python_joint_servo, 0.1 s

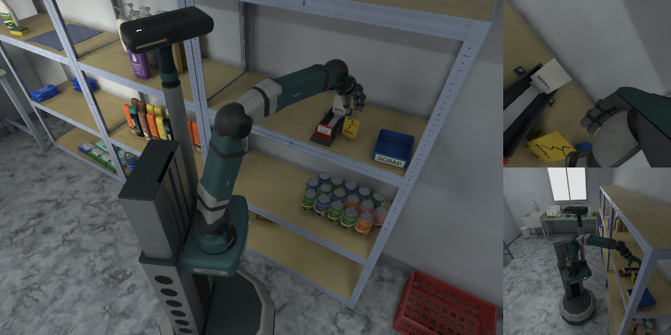R joints -41 10 81 44 -20, 501 391 123, 25 -5 -97, 54 84 10, 40, tips 16 19 124, 21 74 125, 4 74 126. Torso joints 504. Base. Camera 270 -601 768, -10 72 -69, 99 12 -2
arm.servo_j([-0.720, 0.178, 1.410, 0.775, -0.348])
arm.gripper.move(0.040)
arm.move_thumb(0.016, 0.019, 0.124)
arm.move_index(0.021, 0.074, 0.125)
arm.move_middle(0.004, 0.074, 0.126)
torso.move(0.504)
base.move(0.000, 0.000, 0.000)

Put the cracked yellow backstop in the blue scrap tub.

arm.servo_j([-0.721, 0.172, 1.436, 0.753, -0.370])
arm.gripper.move(0.031)
arm.move_thumb(0.015, 0.023, 0.124)
arm.move_index(0.021, 0.069, 0.125)
arm.move_middle(0.004, 0.069, 0.126)
